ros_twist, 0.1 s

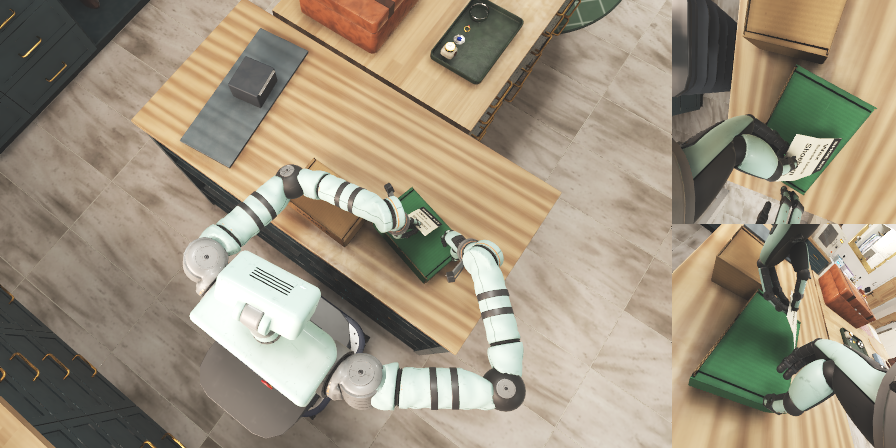R 487 -238 138, -7 -12 -99, 54 83 -13, 32, tips 12 17 105, 18 62 105, 3 62 105. L 486 -124 166, 69 -47 -55, 56 -13 82, 0, tips 13 -34 103, 17 -43 104, 3 -43 105. Base. Camera 95 -203 1444, 20 20 -96, 59 -80 -4

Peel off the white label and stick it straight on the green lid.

right_twist: {linear: {x: 0.000, y: 0.000, z: 0.000}, angular: {x: 0.00, y: 0.00, z: 0.00}}
right_gripper: {position: 0.032}
right_thumb: {thumb_x: 0.000, thumb_y: 0.000, thumb_z: 0.000}
right_index: {index_x: 0.000, index_y: 0.000, index_z: 0.000}
right_middle: {middle_x: 0.000, middle_y: 0.000, middle_z: 0.000}
left_twist: {linear: {x: 0.000, y: 0.000, z: 0.000}, angular: {x: 0.00, y: 0.00, z: 0.00}}
left_gripper: {position: 0.000}
left_thumb: {thumb_x: 0.000, thumb_y: 0.000, thumb_z: 0.000}
left_index: {index_x: 0.000, index_y: 0.000, index_z: 0.000}
left_middle: {middle_x: 0.000, middle_y: 0.000, middle_z: 0.000}
cmd_vel: {linear: {x: 0.000, y: 0.000}, angular: {z: 0.00}}
